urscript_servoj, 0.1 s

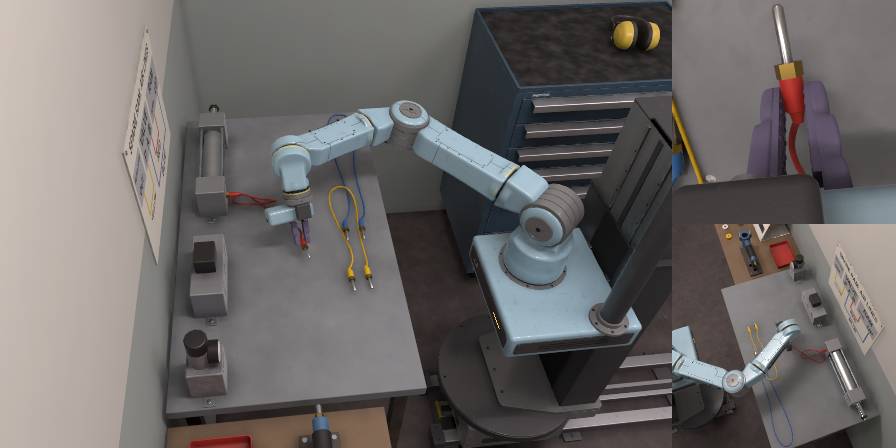R joints 48 80 95 80 -87 104 -103, 628 -40 57, -10 47 -88, 97 23 1, 12. Torso joints 453. Camera 693 922 1143, -10 -67 -73, -99 12 2
servoj([0.8360, 1.4043, 1.6514, 1.3897, -1.5256, 1.8178, -1.8021])
rq_move(213)
set_torso([0.453])

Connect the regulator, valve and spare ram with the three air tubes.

servoj([0.8576, 1.4080, 1.6862, 1.4255, -1.5360, 1.7502, -1.6010])
rq_move(253)
